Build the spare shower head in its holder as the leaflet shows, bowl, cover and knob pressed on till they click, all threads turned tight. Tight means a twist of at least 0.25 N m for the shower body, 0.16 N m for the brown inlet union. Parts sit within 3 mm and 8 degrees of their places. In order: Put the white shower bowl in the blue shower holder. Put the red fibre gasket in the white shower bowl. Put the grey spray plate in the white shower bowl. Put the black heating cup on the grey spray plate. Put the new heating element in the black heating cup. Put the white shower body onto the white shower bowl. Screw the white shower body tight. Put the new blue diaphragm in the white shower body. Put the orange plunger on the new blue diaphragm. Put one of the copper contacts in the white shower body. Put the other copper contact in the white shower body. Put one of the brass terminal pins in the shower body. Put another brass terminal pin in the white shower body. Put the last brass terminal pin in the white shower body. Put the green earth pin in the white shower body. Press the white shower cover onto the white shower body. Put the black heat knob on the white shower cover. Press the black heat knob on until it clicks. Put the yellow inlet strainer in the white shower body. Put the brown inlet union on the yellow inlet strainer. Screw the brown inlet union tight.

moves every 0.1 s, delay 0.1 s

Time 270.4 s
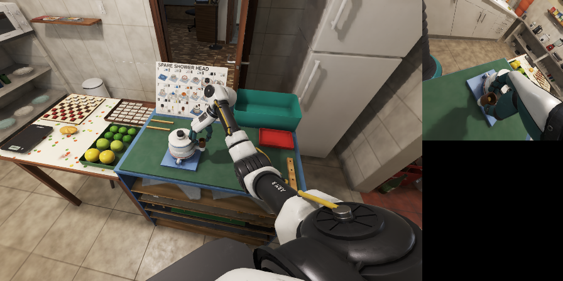C547 R491643381500600500405500468031t515524624i523570625m507570625r491540566l478539559e531607317

R499499499500505499500t500500499m499496500
R499499499500509500500i500496500m500495500
R500499499500515500500t500501500i500495500m500496500
R501499499500518500500i500499500m500501500
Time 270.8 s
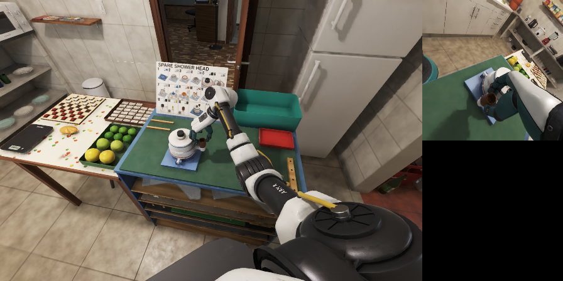C547 R491643381500600500402500479028t515522624i524565625m507565625r491541566l478539560e533609315

R501499499500519500500t501507499i500498499m499498499r500500499l501500499
R500499500500518499500t501512498i499497499m499496498r500500497l501500497
R500499500500496500500t501512497i499495498m499494497
R499499500t502511498r499500497
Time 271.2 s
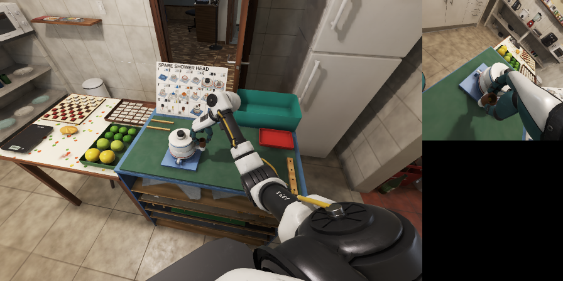C547 R491643382500600500400500501025t514525624i524564625m507566625r491541564l479539558e536614311

Rr499500497l500500498
Rt499510498m500495498l501500498
Rr500500497l501501498
R499498499500502499500t499514496i499493498m500492497r500501497l500501498
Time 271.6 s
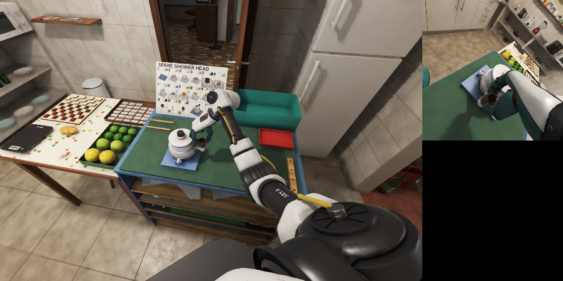C547 R491643381499600499400499492025t517525624i524564625m506565625r490540561l479540555e536612313

R500498498500510499500t500524492i498488496m499487495l500500498
R500499498500517500500t501528490i498486496m499485494r500501497l500500498
R500499499500520500500t502529489i498485495m499483493l500501498
R500498499500519499500t503529490m499484494r500501498
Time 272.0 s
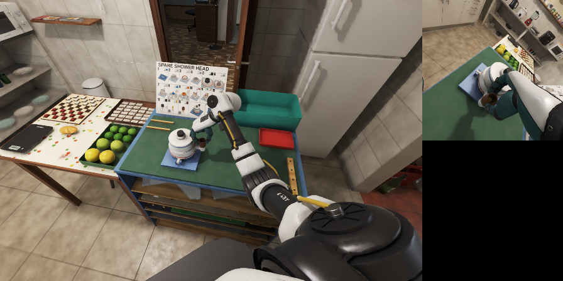C547 R492643381499600499400499509023t514526624i523563625m506566625r490541558l479540553e537615310

R499498499500512499500m499482492l500501499
Rt503520494i498490497m499486494r500501498l500501499
Ri498491497m499487495r500501499
hold
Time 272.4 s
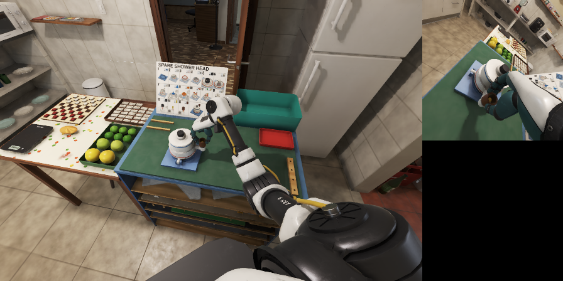C547 R491643381500600499403500523023t514526624i524563625m506565625r490542556l478542551e538617307

R500498499501499500500t502515496i499494498m500491496
R500499499501496500500t500504499i500498499m500497499
R500499499500491500500t499499500i500501500m501501500
R500499499500481500500t499497500i500503500m500503500
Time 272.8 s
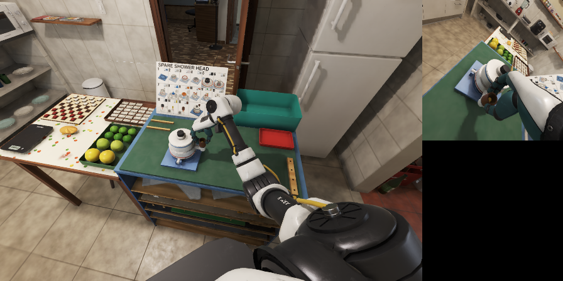C547 R491643381500600500402500519025t515525624i524564625m506566625r490543556l478542551e538617307

R500499499500472500500t499495500i500506500m500506500r500499501l500499501
R499499498500467500500t499494500i500508500m500509500r500500503l501498503
R498499497500469500500t500497500i499508500m501510500r500499504l501497504
R497498496500481500500i499505500m501511501r500498507l500499504
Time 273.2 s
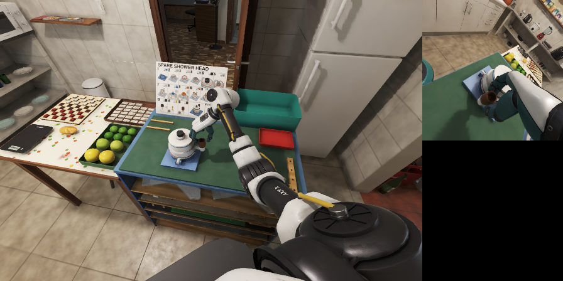C548 R492643381500600500402500478035t514520624i524572625m506568624r490542558l478541553e534611314

R497498497t501501500i500501500l500499503
Ri500498500m501509501r500499505
Rm501509501l501500502
Rt500505500i500495500m500500501r500500502l501500503
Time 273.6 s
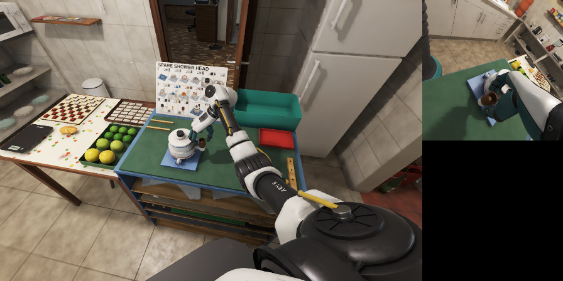C547 R492643381499600500405499468038t515520624i524574625m506572624r490540564l478539556e532607317

R497498499500502499500m500498501
R497498498500503499500i500495500m499497501
R498499499500504500500t500504500i500495500m499496500l500500501
R499499499500505500500t500499500i500495500m499495500
